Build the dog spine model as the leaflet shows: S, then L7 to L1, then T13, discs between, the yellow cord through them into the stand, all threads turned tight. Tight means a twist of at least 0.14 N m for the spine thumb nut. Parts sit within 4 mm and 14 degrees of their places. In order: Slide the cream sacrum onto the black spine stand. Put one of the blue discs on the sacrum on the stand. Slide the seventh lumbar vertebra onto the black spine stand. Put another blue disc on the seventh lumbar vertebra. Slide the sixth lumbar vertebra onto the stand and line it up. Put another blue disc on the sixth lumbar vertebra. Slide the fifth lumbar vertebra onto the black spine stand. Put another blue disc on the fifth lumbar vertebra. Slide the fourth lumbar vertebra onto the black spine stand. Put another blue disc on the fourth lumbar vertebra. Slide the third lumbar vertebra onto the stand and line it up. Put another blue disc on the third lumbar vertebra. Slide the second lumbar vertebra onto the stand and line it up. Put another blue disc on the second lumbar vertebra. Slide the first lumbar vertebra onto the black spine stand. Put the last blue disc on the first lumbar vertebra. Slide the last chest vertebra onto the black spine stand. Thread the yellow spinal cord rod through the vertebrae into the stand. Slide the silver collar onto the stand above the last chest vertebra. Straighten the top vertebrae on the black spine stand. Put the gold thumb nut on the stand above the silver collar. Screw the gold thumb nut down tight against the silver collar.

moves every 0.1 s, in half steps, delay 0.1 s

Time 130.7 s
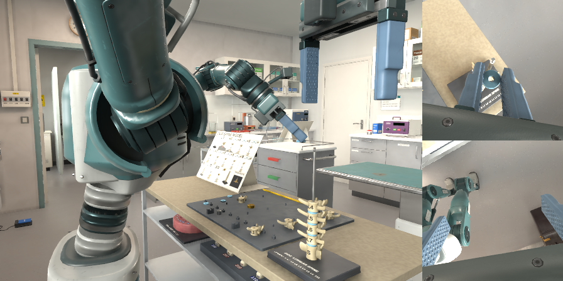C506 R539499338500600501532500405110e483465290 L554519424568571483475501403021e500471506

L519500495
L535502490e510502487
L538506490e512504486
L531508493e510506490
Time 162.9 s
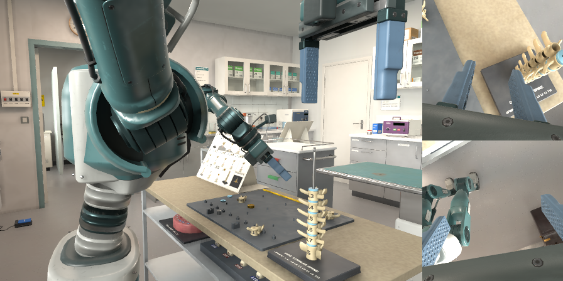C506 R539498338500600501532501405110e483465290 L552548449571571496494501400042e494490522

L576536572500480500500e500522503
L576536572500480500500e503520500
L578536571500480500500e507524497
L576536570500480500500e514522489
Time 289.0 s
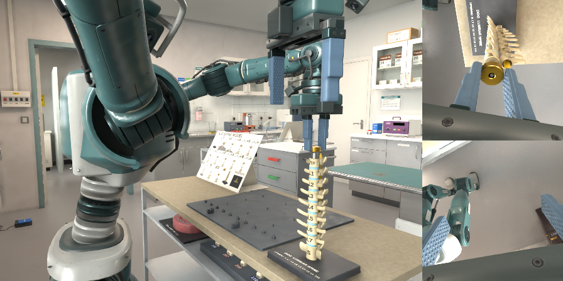C506 R531499354500600501533500406110e476465306 L560525422500600501597500524027e504478472

L501500502500500500494
hold
L501500502500508500500
L501500502500544500500
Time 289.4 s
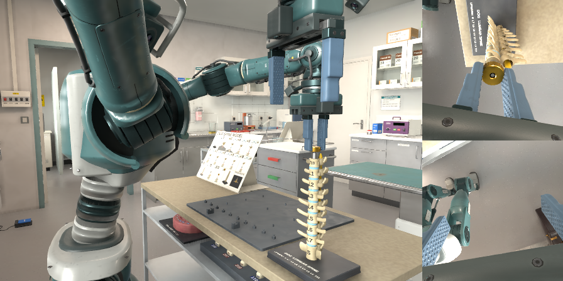C506 R531499354500600501533500406110e476465306 L560525422499600501597500524024e504478472

L501500502500584500500
L501500502500604500500
L501500502500610500500
L501500502500610500500
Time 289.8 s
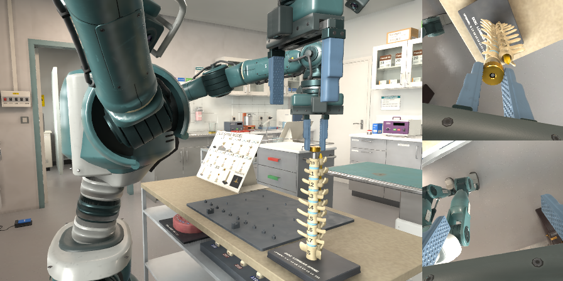C506 R531499354500600501533500406110e476465306 L560525422499600501597501474024e505478472

L501500502500608500500
L501500502500608500500
L501500502500608500500
L503500500500608500500
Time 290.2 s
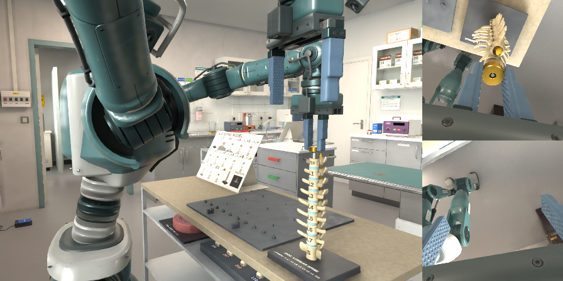C506 R531499354500600501533500406110e476465306 L560525422499600501549501413024e505480472

L503500500500608500500
L503500500500608500500
L503500500500608500500
L503500500500608500500
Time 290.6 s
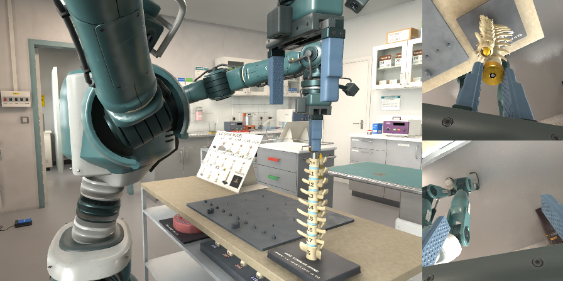C506 R531498354500600501533500406110e476465306 L560525422499600501472501404024e506481472

L503500500499608498500
L503500500499610498500
L503500500500608500500
L503500500500608500500
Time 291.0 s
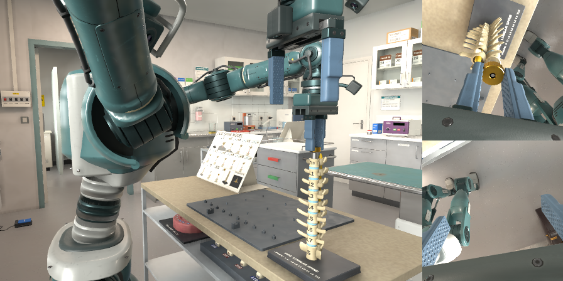C506 R531499354500600501533500406110e476465306 L560525422499600501417500444024e506482473

L503500500500608500500
L503500500500608500500
L501500502500608500500
L501500502500608500500
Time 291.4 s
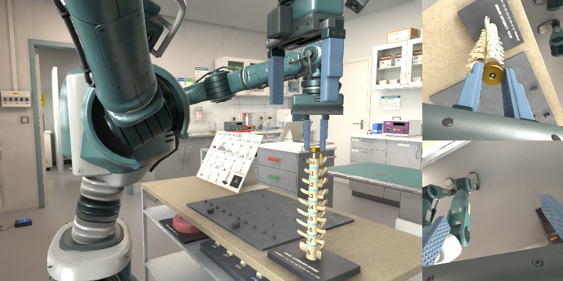C506 R531499354500600501533500406110e476465306 L560525422499600501404499529024e506483472

L501500502500608500500
L500500500500608500500
L501500502500608500500
L501500502500608500500
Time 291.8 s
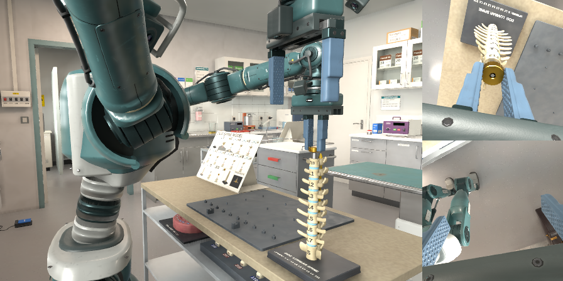C506 R531499354500600501533501406110e476465306 L560525422500600501453499588024e506484473

L501500502500608500500
L501500502500610500500
L501500502500600500500
L501500502500564500500
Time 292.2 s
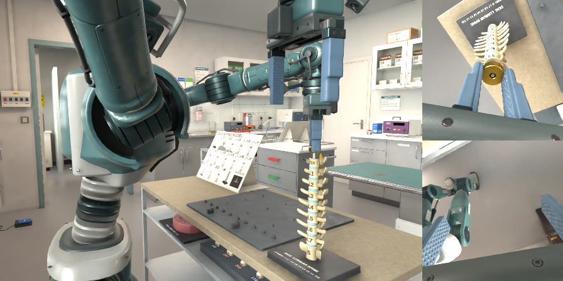C506 R531499354500600501533501406110e476465306 L560525422500600501521499598024e506484473

hold
hold
hold
L501500502500500500510
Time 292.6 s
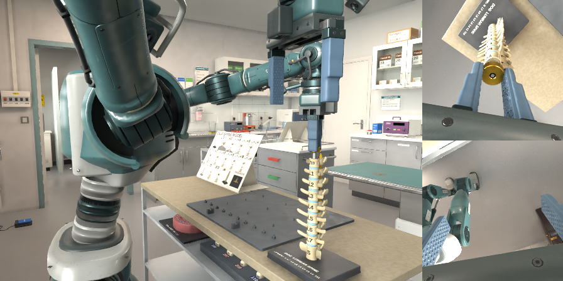C506 R531499354500600501533501406110e476465306 L560525422500600501556500583024e506484473

L501500502500500500509
hold
hold
L499500498500476500500
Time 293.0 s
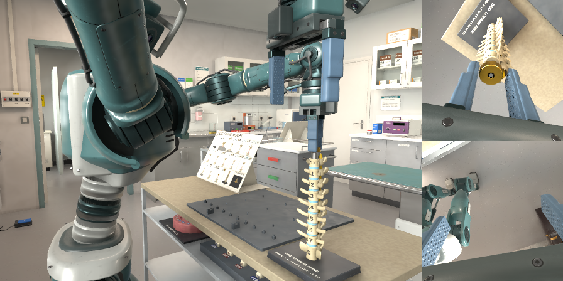C506 R531499354500600501533500406110e476465306 L560525422500600501556500583033e506484473

L499500498500434500500
L500500500500402500500
L500500500500394500500
L500500500500392500500
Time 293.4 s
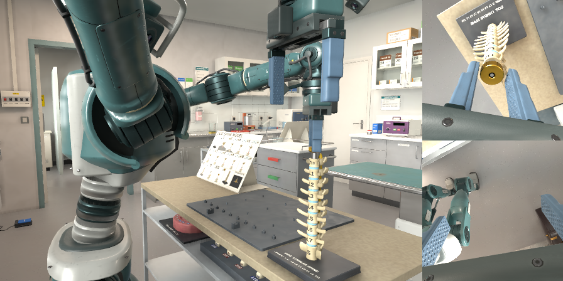C506 R531499354500600501533500406110e476465306 L560525422500600501509499600033e506484473

L500500500500392500500
L500500500500392500500
L500500500500392500500
L500500500500392500500
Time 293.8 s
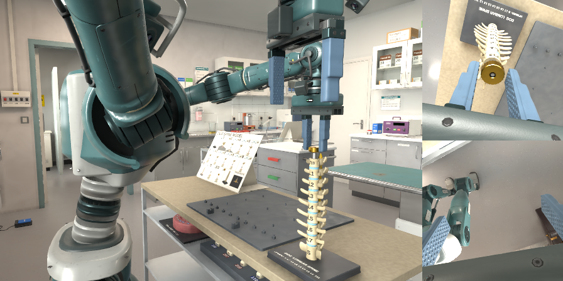C506 R531499354500600501533500406110e476465306 L560525422499600501435499576033e506483472

L500500500500390500500
L499500498499392498500
L499500498499392498500
L500500500500392500500
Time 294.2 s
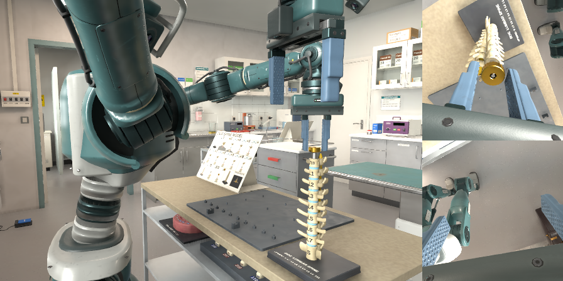C506 R531499354500600501533500406110e476465306 L560525422500600501402499517033e506483473

L501500502500392500500
L500500500500392500500
L500500500500392500500
L500500500500392500500
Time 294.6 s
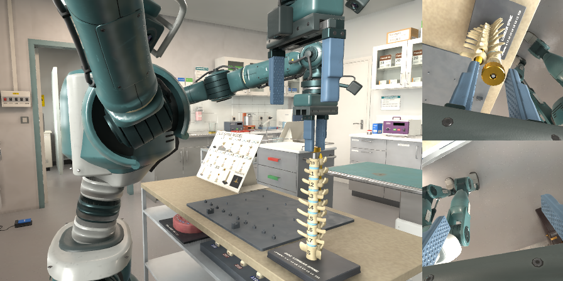C506 R531499354500600501533500406110e476465306 L560525422500600501424500434033e506482473

L500500500500392500500
L500500500500392500500
L500498500500392500500e496488498
L500498500500390500500
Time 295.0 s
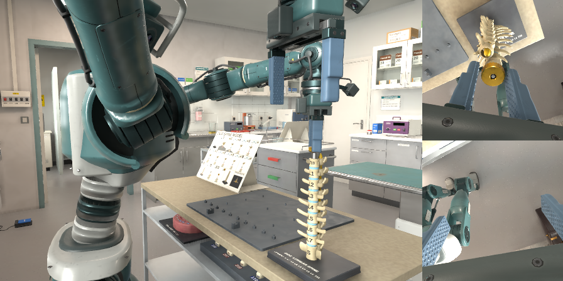C506 R531499354500600501533500406110e476465306 L560525422499600501494501400033e506481472

L500500500500392500500
L500502500500392500500
L500500500500392500500
L500498500500390500500
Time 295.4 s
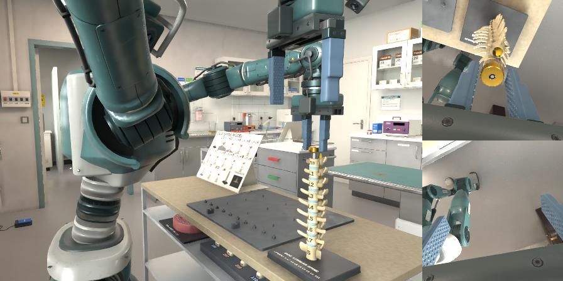C506 R531499354500600501533500406110e476465306 L560525422499600501566501425033e505479472

L500498500500392500500
L500500500500392500500
L500502500500392500500
L499500498500416500500
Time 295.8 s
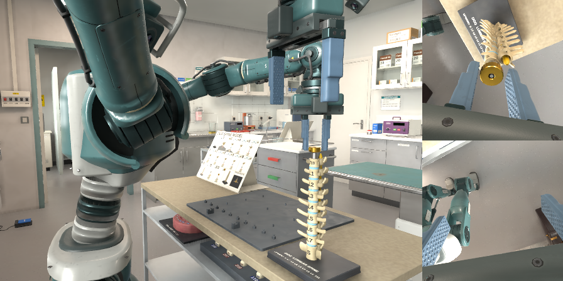C506 R531499354500600501533500406110e476465306 L560525422500600501600501495033e504478472

L500500500500458500500
hold
hold
L500500500500500500494
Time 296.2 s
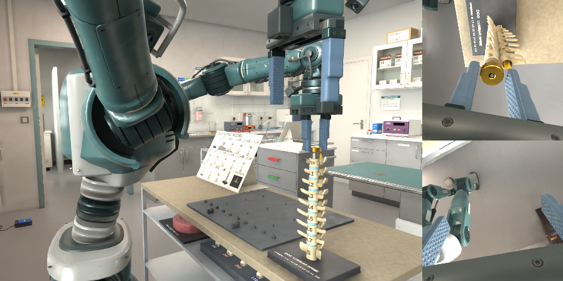C506 R531499354500600501533500406110e476465306 L560525422500600501597500524033e504477472

hold
L500500500500500500494
hold
L501500502500500500494
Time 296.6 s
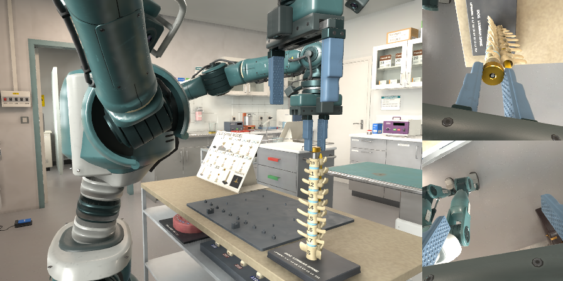C506 R531499354500600501533500406110e476465306 L560525422499600501597500524024e504477472

hold
hold
hold
L501500502500524500500
L501500502500566500500
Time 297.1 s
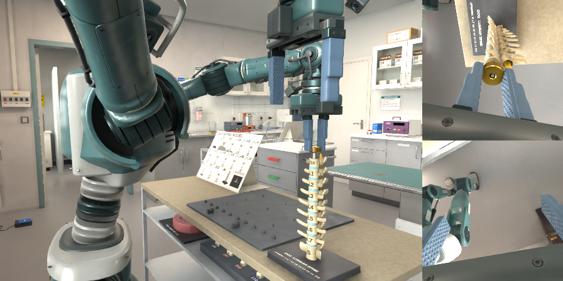C506 R531499354500600501533500406110e476465306 L560525422499600501597500522024e504477472

L501500502500596500500
L501500502500608500500
L501500502500608500500
L501500502500608500500
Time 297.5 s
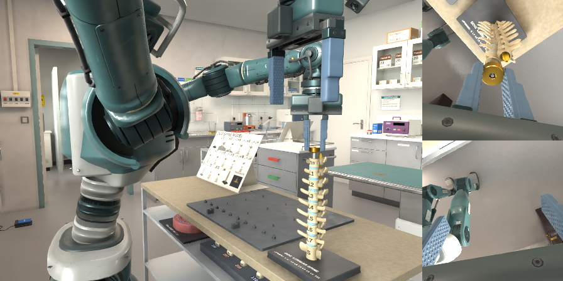C506 R531499354500600501533500406110e476465306 L560525422499600501589501455024e505478472

L501500502500608500500
L501500502500606500500
L501500502500608500500
L501500502500608500500
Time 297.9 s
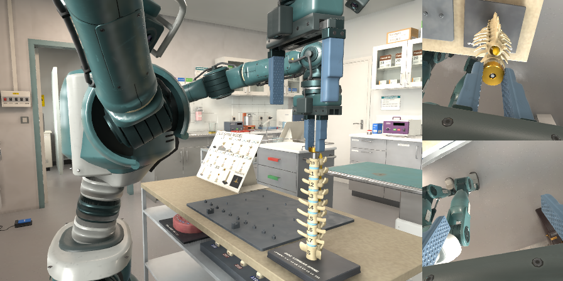C506 R531499354500600501533500406110e476465306 L560525422499600501532501405024e505480472

L501500502500608500500
L501500502500606500500
L501500502500606500500
L501500502500608500500
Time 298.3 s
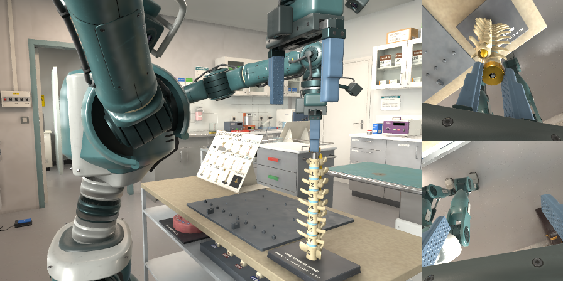C506 R531499354500600501533500406110e476465306 L560525422499600501455500411024e506481472

L501500502500608500500
L501500502500608500500
L501500502500606500500
L501500502500608500500
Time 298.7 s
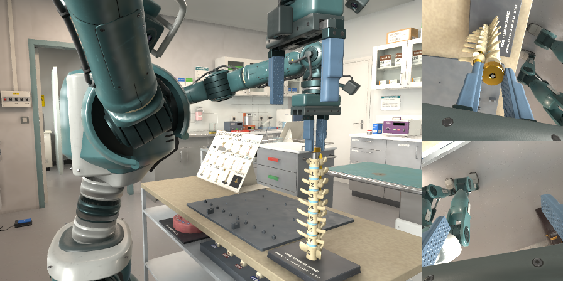C506 R531499354500600501533501406110e476465306 L560525422499600501405500468024e506482473

L501500502500608500500
L501500502500608500500
L501500502500608500500
L501500502500608500500
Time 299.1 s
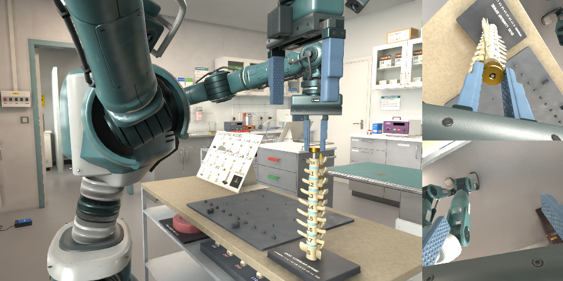C506 R531499354500600501533501406110e476465306 L560525422499600501411499545024e506483473

L501500502500608500500
L501500502500608500500
L500500500500610500500
L497500500500612500500
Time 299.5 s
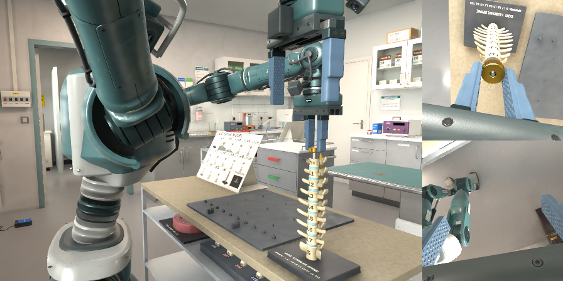C506 R531499354500600501533501406110e476465306 L560525422500600501468499595026e506484473

L497500500500588500500
L498500501501544502500
hold
hold
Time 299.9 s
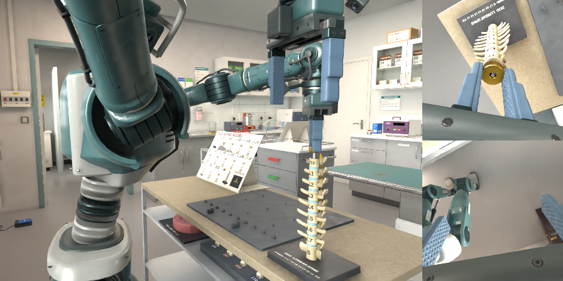C506 R531499354500600501533501406110e476465306 L560525422499600501517499599024e506484473

hold
L498500501500546500500
L500500500500586500500
L501500502500568500500
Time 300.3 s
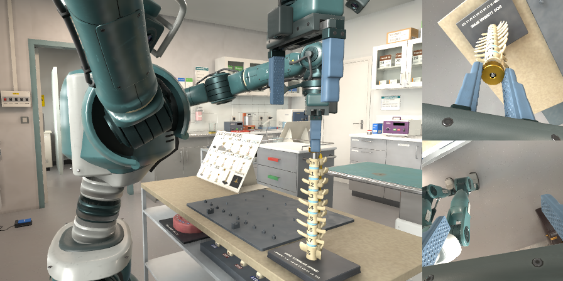C506 R531499354500600501533501406110e476465306 L560525422499600501528499596025e506484473

hold
hold
hold
L500502503500500500515
hold
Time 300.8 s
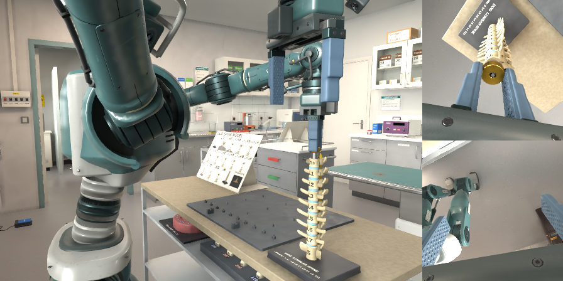C506 R531499354500600501533501406110e476465306 L560525422499600501555500583025e506484472

hold
hold
L499488498
L496468498500502500500
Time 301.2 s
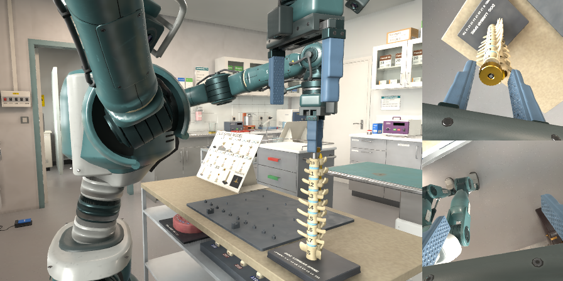C506 R531499354500600501533500406110e476465306 L560526422499600501555500583040e506485473

L490450513
L481444541
L474450570
L467464590500500500500
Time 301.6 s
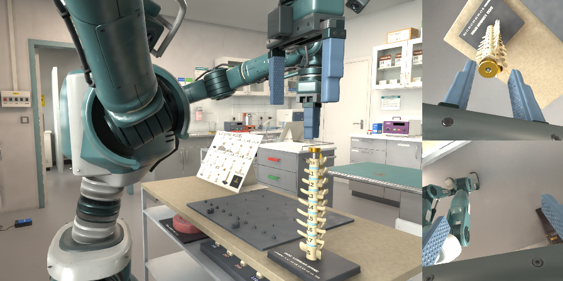C506 R531499354500600501533501406110e476465306 L558517426499600501556500583040e506480476

L464474596
L462480597e477488606
L468486585e470480588
L476488566e472478564
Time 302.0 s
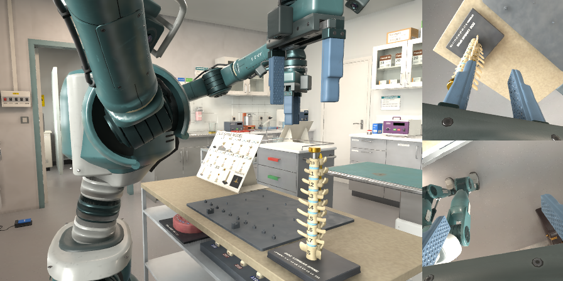C506 R531499354500600501533501406110e476465306 L551510445500600501556499583040e503477499

L484492538
hold
L498500504
L500500500
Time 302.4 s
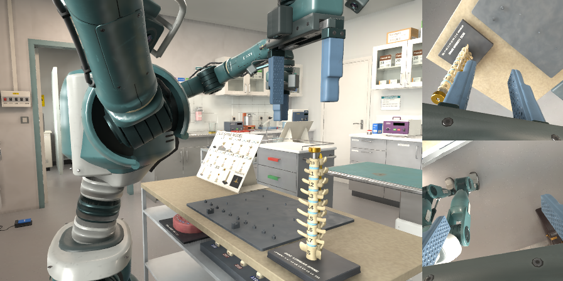C506 R531498354500600501533501406110e476465306 L547509455500600501556500583040e499474508

hold
hold
hold
hold
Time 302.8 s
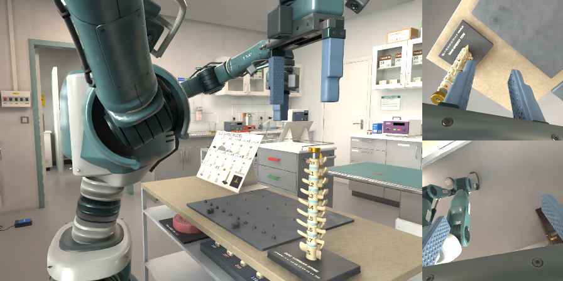C506 R531499354500600501533500406110e476465306 L547509455499600501556500583040e499474508

hold
hold
hold
hold
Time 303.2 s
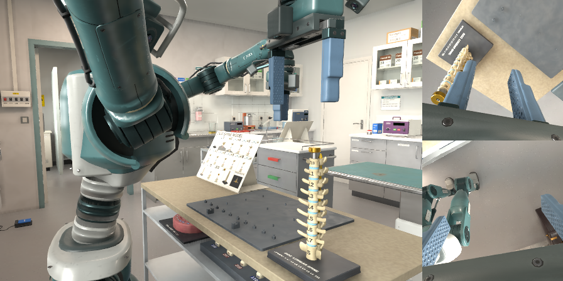C506 R531499354500600501533500406110e476465306 L547509455499600501556500583040e499474508

done
